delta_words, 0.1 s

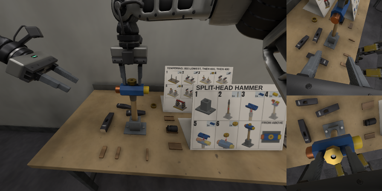R -43 166 333, 0 100 0, 100 0 -7, 48. L -258 159 300, 70 70 10, 15 0 -99, 55. Base. Head -12 35. Camera 461, 0 57 82, 100 0 0

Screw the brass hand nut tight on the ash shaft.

R right 0 ccw 28 L right 0 B500500500 E501500
